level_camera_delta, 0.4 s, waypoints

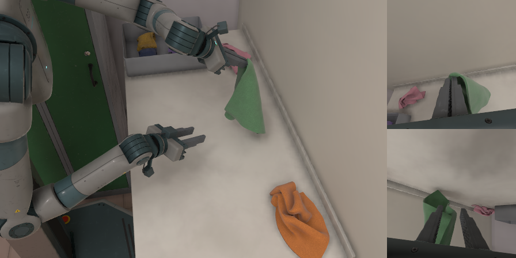R -5 888 801, 62 47 63, -71 0 70, 40. L 137 688 914, 67 62 41, 30 28 -91, 3. Base. Camera 1029, -1 73 68, 100 1 0

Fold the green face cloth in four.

R500500500500500500500 L503497498527507520497 B500500500
